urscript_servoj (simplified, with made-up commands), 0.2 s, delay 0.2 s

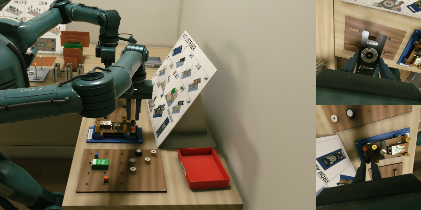R joints 97 0 -93 75 -82 88 -14, 453 80 58, -1 1 -100, -100 1 1, 16. L joints 114 66 -100 121 104 -96 54, 368 274 111, 0 1 -100, -1 -100 -1, 57. Torso joints 284. Base. Camera 409 -849 584, 12 88 -46, 99 -9 7
right: servoj([1.6956, -0.0079, -1.6290, 1.3062, -1.4263, 1.5393, -0.2527])
right: rq_move(218)
left: servoj([1.9898, 1.1606, -1.7501, 2.1198, 1.8203, -1.6677, 0.9480])
left: rq_move(123)
set_torso([0.284])
set_base([0.000, 0.000, 0.0000])

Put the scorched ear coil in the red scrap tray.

right: servoj([1.6721, -0.0072, -1.6458, 1.3112, -1.4453, 1.5166, -0.2498])
left: rq_move(136)
